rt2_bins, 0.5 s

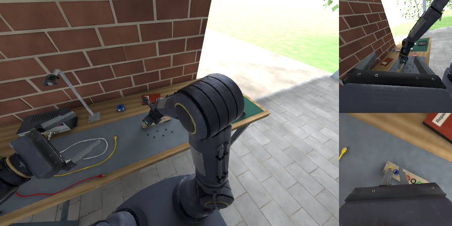R 484 -75 41, 45 28 -85, 53 -85 0, 19. L 316 132 301, 50 -86 -7, -81 -44 -38, 110. Camera 44 -29 581, 62 -26 -74, -39 -92 0

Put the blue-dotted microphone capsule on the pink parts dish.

0 130 129 121 128 129 128 215 128 128 128 128 128 128 0
